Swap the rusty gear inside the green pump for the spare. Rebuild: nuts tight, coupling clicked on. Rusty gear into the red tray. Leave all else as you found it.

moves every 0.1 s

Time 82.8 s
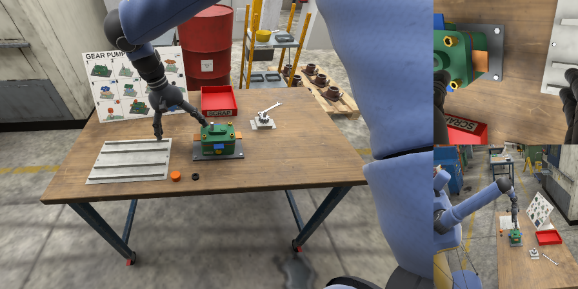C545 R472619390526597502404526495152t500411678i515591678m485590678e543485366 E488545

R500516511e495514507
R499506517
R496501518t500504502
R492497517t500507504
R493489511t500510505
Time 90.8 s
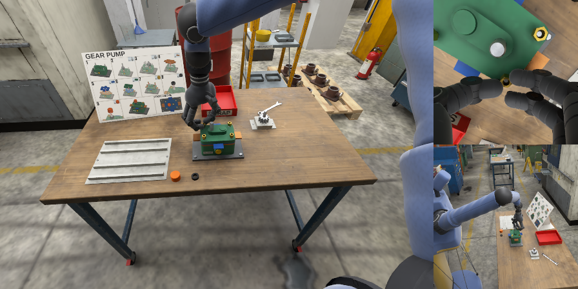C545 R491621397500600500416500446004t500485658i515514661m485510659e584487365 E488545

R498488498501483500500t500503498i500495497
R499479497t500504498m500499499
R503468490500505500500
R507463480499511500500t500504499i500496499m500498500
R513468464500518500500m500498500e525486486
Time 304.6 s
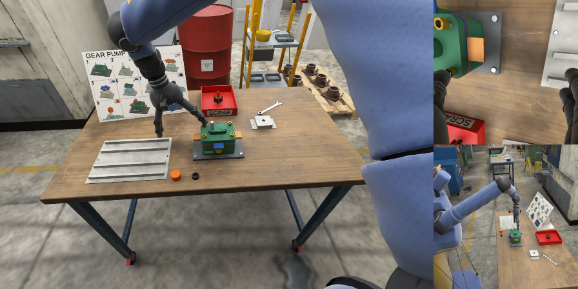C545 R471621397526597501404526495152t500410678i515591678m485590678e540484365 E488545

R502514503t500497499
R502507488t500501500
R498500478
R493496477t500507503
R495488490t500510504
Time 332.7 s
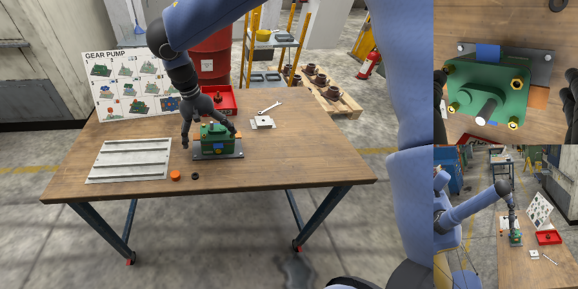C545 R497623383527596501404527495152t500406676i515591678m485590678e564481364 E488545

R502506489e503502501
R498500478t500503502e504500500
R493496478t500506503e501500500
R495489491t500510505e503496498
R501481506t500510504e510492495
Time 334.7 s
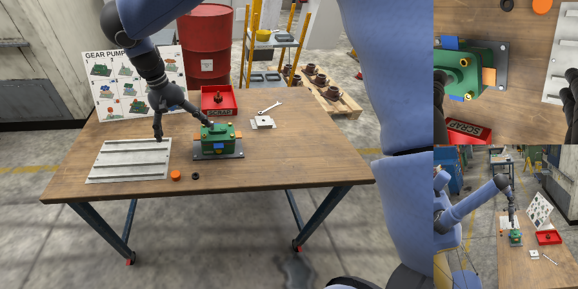C545 R474613382526596501404526495152t500408677i515591678m485590678e546477361 E488545

R491530499
R499522494
R503511487
R501503481t500503501e503501501
R495500478t500506502
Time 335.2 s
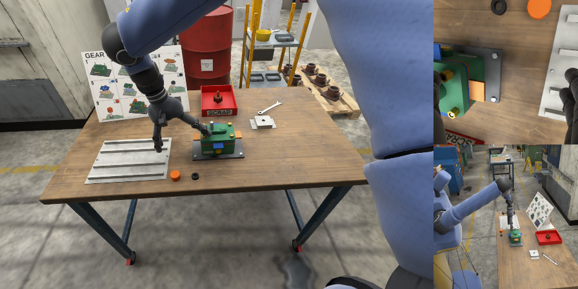C545 R473623379527596501404527494152t500401674i515591678m485590678e542483364 E488545

R493494485t500509504
R497484501t500511505
R501487514t500511505
R501504520
R501515511t500499500
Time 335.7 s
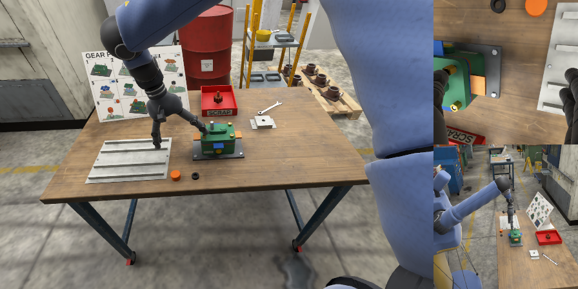C545 R472621382526596501404526495152t500408677i515591678m485590678e543482364 E488545

R502511496e500506503
R501504482
R495499476
R492493483t500508503
R496484500t500511505
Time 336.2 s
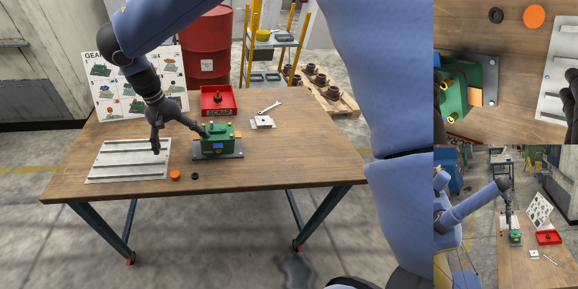C545 R471622376527596502404527494152t500402674i515591678m485590678e541482364 E488545

R500488514t500510504
R501505520t500507503
R501515511t500499500e497511506
R503510495
R501503481
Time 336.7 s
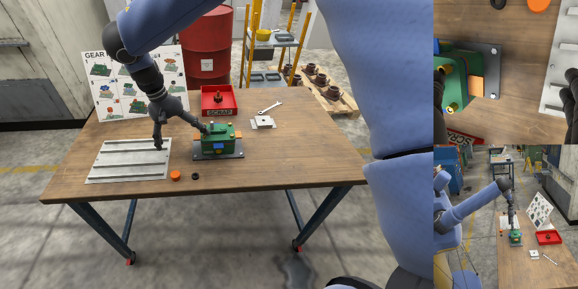C545 R472623381527596501404527494152t500406676i515591678m485590678e542483364 E488545

R496500475t500503501
R492493483t500508503
R496484500t500511504
R500488514t500510504
R500504520e500505503
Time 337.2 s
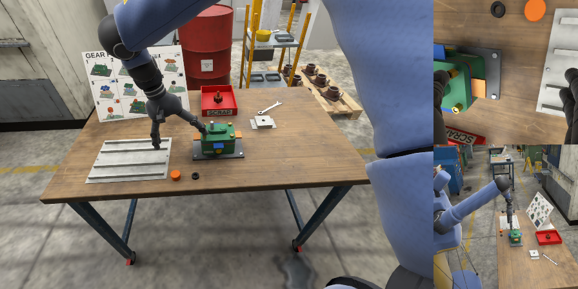C545 R472620380526597501404526495152t500411677i515591678m485590678e543481364 E488545

R500514511t500499500
R502510495
R501503481t500501501
R495499475
R492493483t500507503
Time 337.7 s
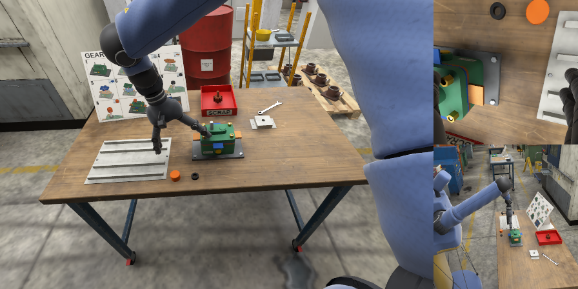C545 R472623377526596501404527494152t500401673i515591678m485590678e542483364 E488545

R496485499t500510505
R500488514t500510504
R500505519t500507503e500505503
R501514511t500500499
R502510495t500501500
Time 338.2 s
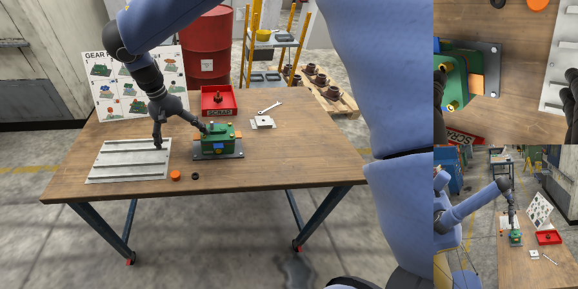C545 R472623382527596501404527494152t500407676i515591678m485590678e542483364 E488545

R501503481
R495500476
R493493483t500507504
R497484498t500510505
R502482507t500510505
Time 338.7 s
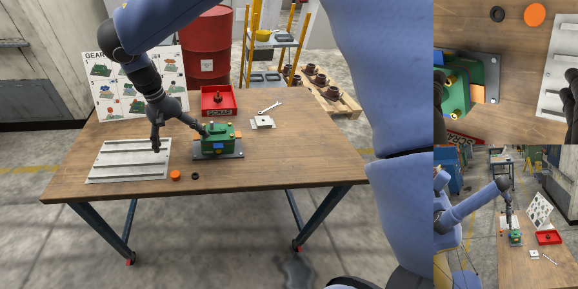C545 R472619377526597502404526495152t500408677i515591678m485590678e543482364 E488545

R502489506t500507503
Rt500499500
Rt500497499
Rt500496498
hold
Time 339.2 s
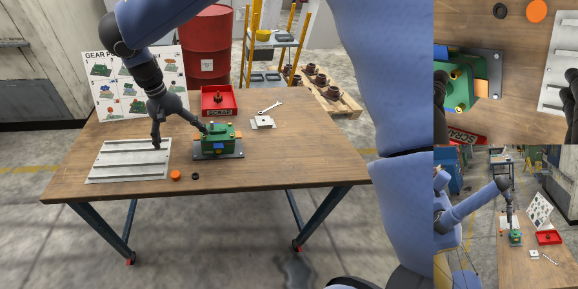C545 R473618378526597501404526495152t500409677i515591678m485590678e545481363 E488545

R499500500
R498509507e494506503
R498517512
R500514503
R501506489t500503501
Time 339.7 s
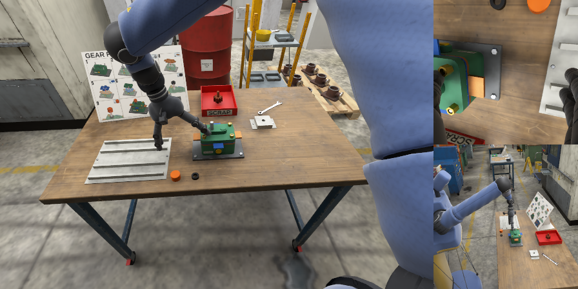C545 R473623381526596501404526495152t500404675i515591678m485590678e542484364 E488545

R498500479501500501500t500505502
R493497479t500507503
R493489492t500509505
R498483508t500510505
R500494517
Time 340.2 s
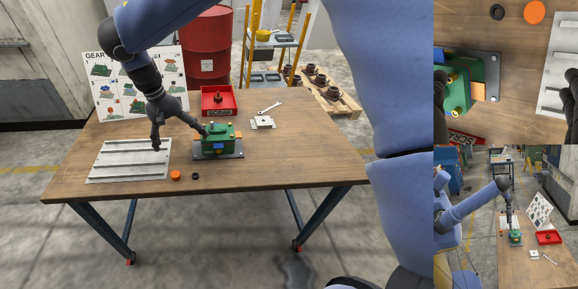C545 R472619378526597502404526495152t500410678i515591678m485590678e543482364 E488545

R500511517t500504501e497509505
R502514503t500498499
R502508488
R498501478t500503501
R493497478t500507503
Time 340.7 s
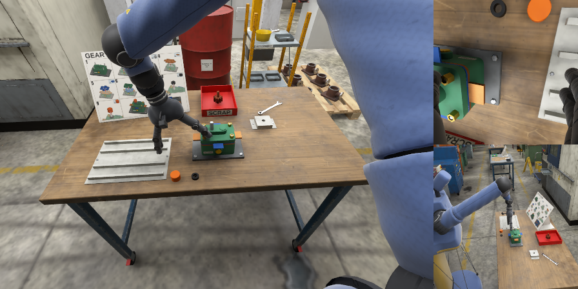C545 R473624378527596502404527494152t500401674i515591678m485590678e542483364 E488545

R494489491t500510504
R499484507t500510505
R500495518t500508503
R500511517t500503501e497510505
R501513504t500499499e497508504
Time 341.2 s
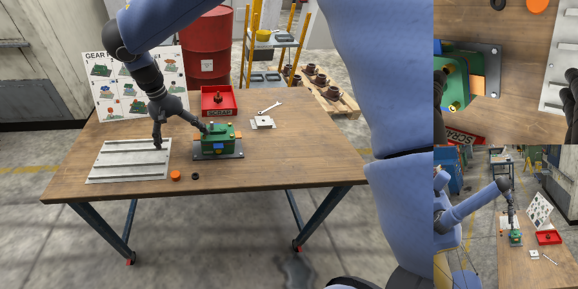C545 R472623382527596501404527495152t500407676i515591678m485590678e542483364 E488545

R502507488t500502501
R498501478
R493498477t500506503
R494489490t500509504
R499483507t500510505
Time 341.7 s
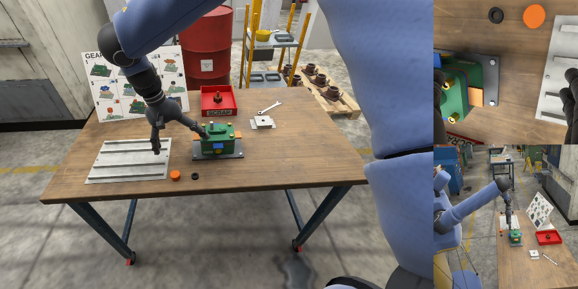C545 R472621376526597502404526495152t500407676i515591678m485590678e542483364 E488545

R500495518t500508504
R500511517t500503501e496510505
R501514503t500498499
R502507488
R499501478
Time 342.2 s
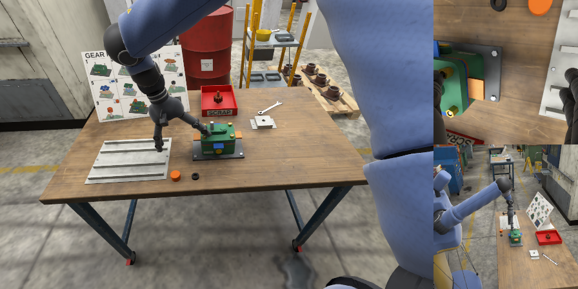C545 R473624379527596501404527494152t500403675i515591678m485590678e543484364 E488545

R493497477t500505502
R493489491t500509504
R498483507t500510504
R501495517t500508503e503499500
R500512517t500502501
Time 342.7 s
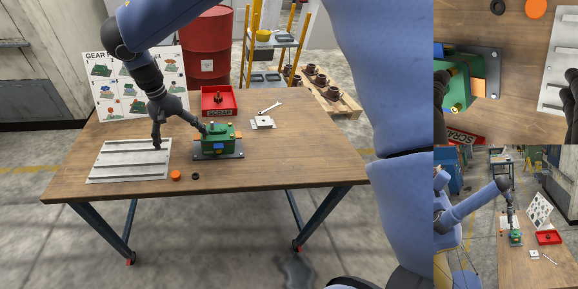C545 R472620380526597502403526495152t500411678i515591678m485590678e543482364 E488545

R501513503t500498500
R502507487t500501501
R499500478t500502501
R493497478t500505502
R493489491t500509504
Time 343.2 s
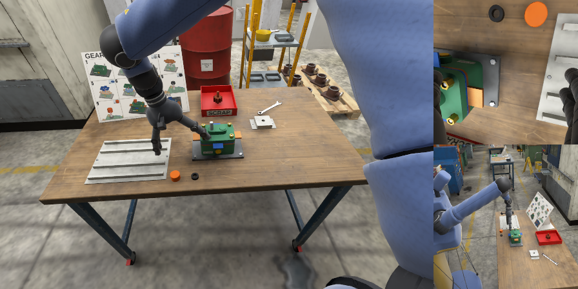C545 R472623375526597502404526494152t500403675i515591678m485590678e542484364 E488545

R498484507t500509504
R500495517t500508503e502500500
R500511517t500503501e496509504
R502513503t500499499
R502507488t500502501
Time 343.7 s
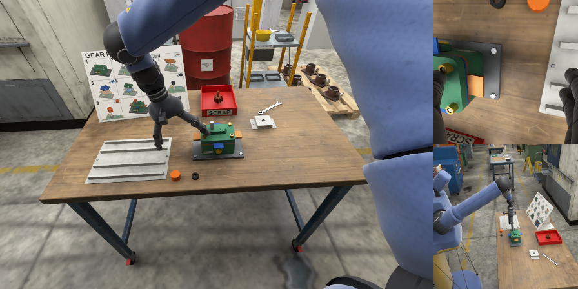C545 R473624381527596501404527494152t500406675i515591678m485590678e542483364 E488545

R498501478
R493497477
R494489490t500509504
R500482504t500510504
R503484508
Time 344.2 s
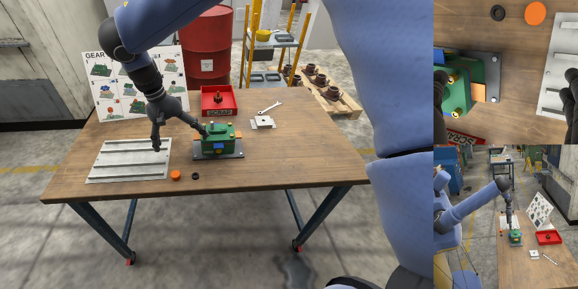C545 R473619377526597502404526495152t500410677i515591678m485590678e544482364 E488545

Rt500501501
Rt500498500
Rt500497499
R499501500
R497510508e493508504
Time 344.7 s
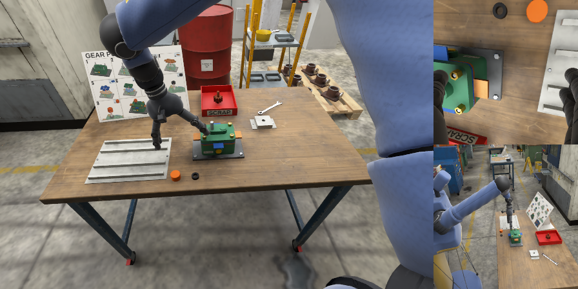C545 R473619378526597502403526495152t500409677i515591678m485590678e545481363 E488545

R497518513e490513506
R499514504
R501506489
R498500479
R493497478t500507503
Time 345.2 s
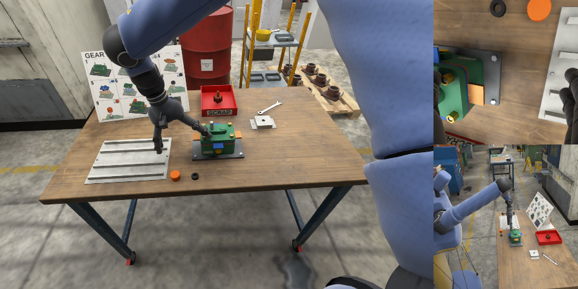C545 R473624377526596502404526494152t500401673i515591678m485590678e542483364 E488545

R494489492t500509504
R499483508t500510505
R500495517t500508504
R500511517t500503501
R502514503t500499499e496509505
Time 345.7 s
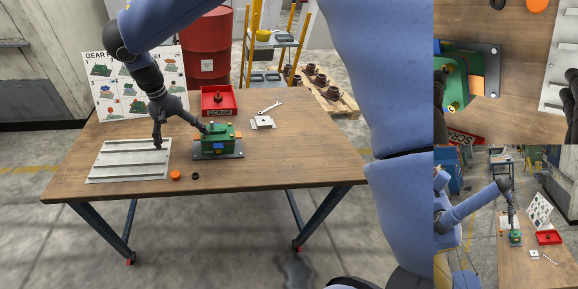C545 R472623382526596501404526495152t500408677i515591678m485590678e542484364 E488545

R502507488
R498500478
R493497477
R494489490t500508504
R498484507t500510505
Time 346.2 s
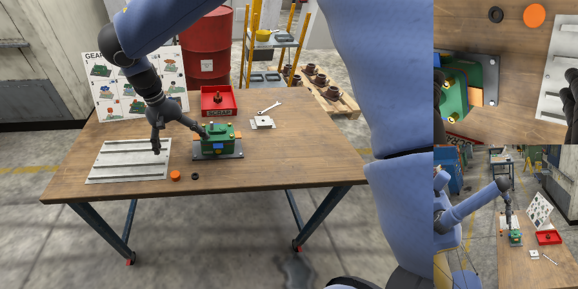C545 R472622377526597502404526495152t500407676i515591678m485590678e542483364 E488545

R500495517
R500511517t500502501
R502513503t500498499e497509504
R503507488
R498501478
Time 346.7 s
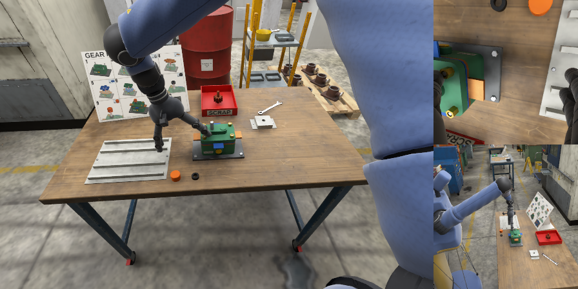C545 R473624380527596501404527494152t500404675i515591678m485590678e542483364 E488545

R493497478t500505502
R493489491t500508504
R498484507t500510504
R501495517t500508503
R501511517t500502501
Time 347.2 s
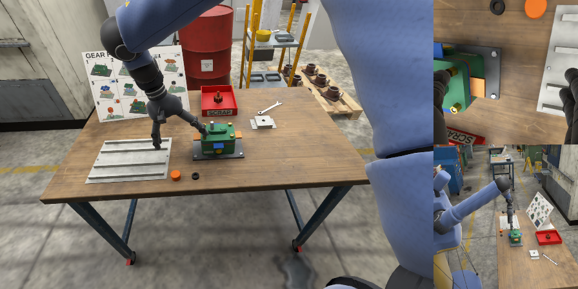C545 R472621381526597501404526495152t500410677i515591678m485590678e544482364 E488545

R502513503t500498499e496509504
R502507488
R498501478t500500499
R493497477t500504502
R494488490t500508504
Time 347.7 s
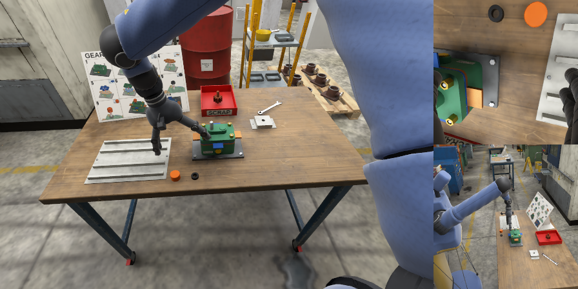C545 R472624376526597502404526494152t500402673i515591678m485590678e542483364 E488545

R500481505t500509505
R503485508t500507503
R502493503t500501501
Rt500498499
hold
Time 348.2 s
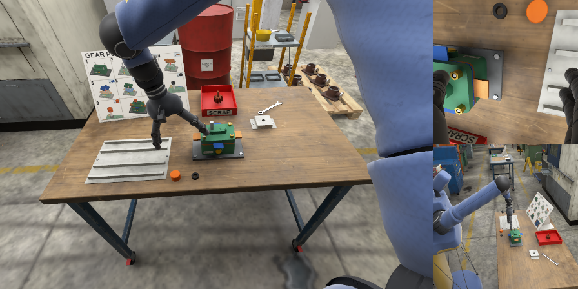C545 R473619378525597501403526495152t500410678i515591678m485590678e545481363 E488545

R499497498t500502499i500495500m500496500
R500489499t500511500i500488500m500488500
R502479501500501500500t500511500e504488494
R513473510500506501500t500510499i500490499m500490499e519486494
R526472520500511502500t500507499i500490499m500490499e535490497
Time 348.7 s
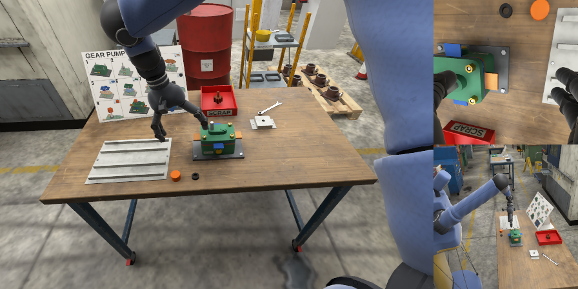C545 R477611381525597500403525500132t500422677i515576678m485576678e549477361 E488545

R540478531500513503500t500506500i500489500m500489500e549498500
R546484537500514504500t500506500i500489500m500488500e552502500
R550489540500514504500t500507500i500488500m500488500e551505500
R549492540501513503500t500507500i500489500m500488500e547507500
R550495539501513502500t500508500i500489500m500488500e543509500
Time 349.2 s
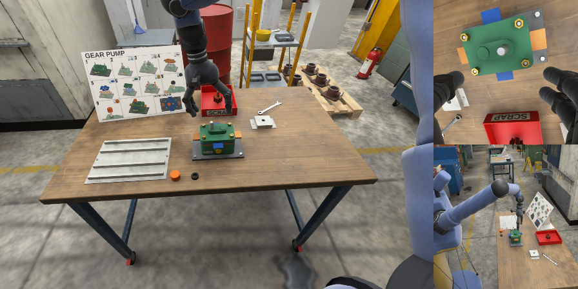C545 R501604400517598495405518524104t500432677i515559678m485558678e575476360 E488545

R549497539502513502500t500508500i500488500m500488500e541511500
R550499539502513503500t500509500i500488499m500488497e539512499
R551501539502512503500t500509500i500488494m500488492e536513499
R551503540502512502500t500509500i500488488m500487486e533515500
R550505540502513502500t500509499i500487483m500488485e530517501
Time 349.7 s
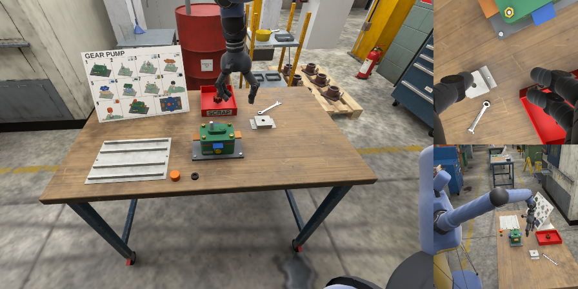C545 R527605421510599494412512545071t500445677i515539670m485537667e595482358 E488545

R549507539503513502500t500509498i500489488m500490490e527518501
R550509539503512502500t500512490i500490493m500490495e526518500
R549511538503512502500t500512486i500491498e523520502
R549513538503513502500t500512485i500494500m500495500e520522504
R547518537503513502500t500510490i500495500m500495500e518525505
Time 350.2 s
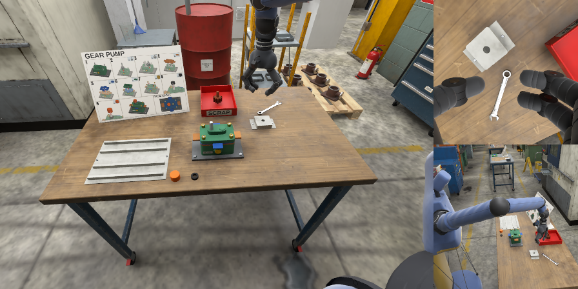C545 R553612442504600495424507565039t500464661i515526660m485526660e608491359 E488545

R544522536504512502500t500508495i500496500m500496500
R539527531504511502500t500507499e519539509
R532528525503510501500t500506500e516539509
R524531517503508501500t500506500e511533508
R513529511503506501500t500503499i500499499m500499499
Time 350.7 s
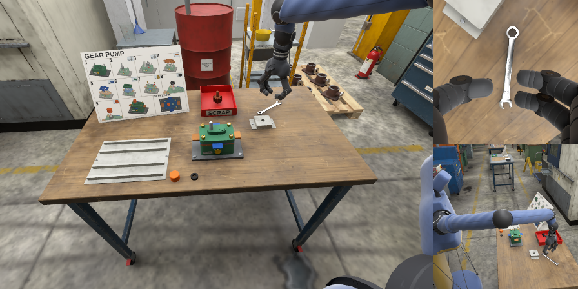C545 R570627455501600498437502578026t500474658i515522660m485522660e616506361 E488545

R506526505502504500500t500506497i500495498m500495498e506527506
R501520501502502500500t500501500i500499500m500499500e506527506
R499512499501501500500t500505499i500496499m500496499e504520504
Rt500499502i500503501m500502501
hold
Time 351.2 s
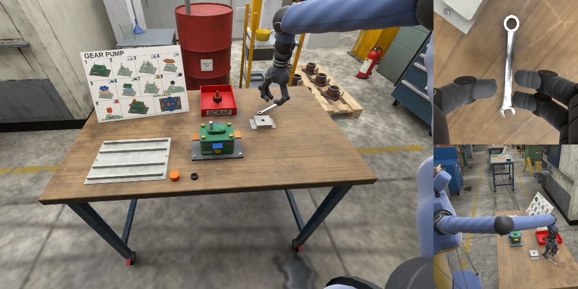C545 R572635456500600500439500580019t500478658i515520659m485520659e619515363 E488545

Ri500503501m500503501
hold
hold
R498505501500499500500
R498511503501498500500
R498515502
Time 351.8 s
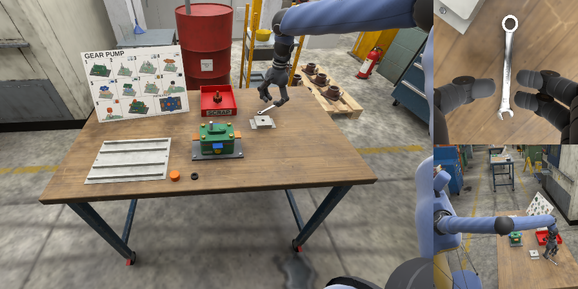C545 R571636457500600500439500579023t500476659i515522660m485522660e618517364 E488545

R499515500
R499513499500500500500
R499510499
R499507499
R499504499
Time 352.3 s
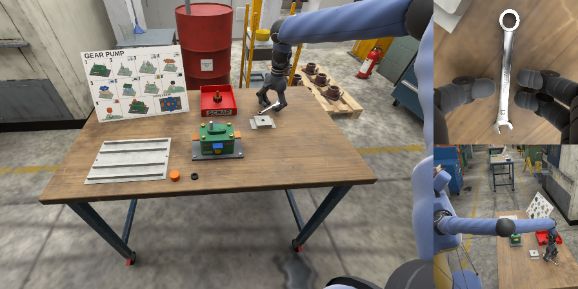C545 R571644457500600500438500578023t500476659i515522660m485522660e618521365 E488545

hold
hold
Rt500506500i500495500m500495500
hold
hold
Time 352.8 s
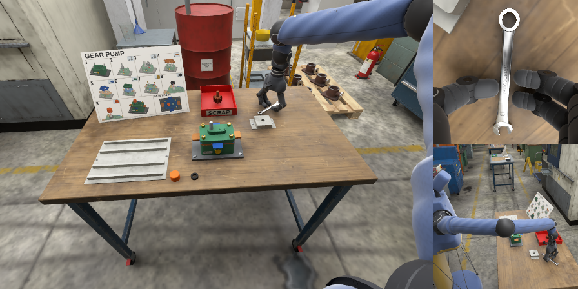C545 R571645458500600500438500578016t500480658i515519660m485519660e618521365 E488545

Rt500503500i500495500m500495500
Rt500502500m500495500
Rt500502500i500496500
Rt500503500i500496500m500495500
Rt500498500i500499500m500501500
Rt500500499m500499499
Rt500502499i500499499m500498499
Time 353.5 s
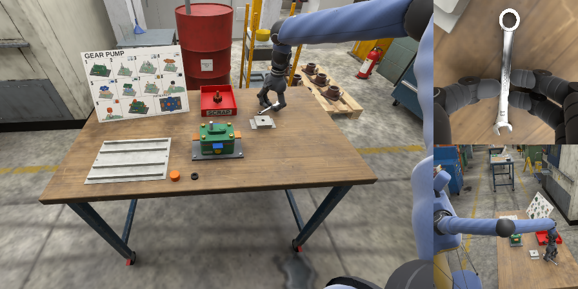C545 R571645458500600500438500578008t500482658i515514660m485514660e618521365 E488545

Rm500498499
hold
Rt500503499i500498499
Rm500498499
hold
R500495499
R500488498
R498479498500499500500e497491499
R495469497500498500500i500498499m500497499e496486498
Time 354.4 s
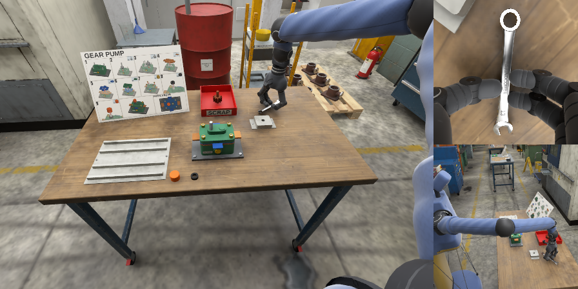C545 R571641457500600500438500578006t500484658i515513659m485513659e618519364 E488545

R486461491500496500500e495481497
R473457482500493500500t500503499e494477496
R461459475500490499500
R452465470500489499500i500497500
R447472467499489500500m500497499e486484501
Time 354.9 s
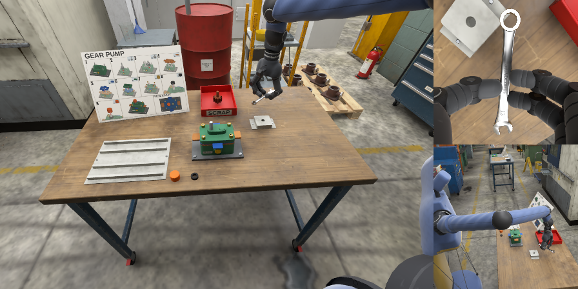C545 R556622449501600501428500569006t500484658i515513660m485513660e617507361 E488545

R445478466499489500500e483485502
R444483465499489500500e480487504
R444487464499489500500e478490505
R443488465500489500500e477492506
R443491464500489500500e475493507
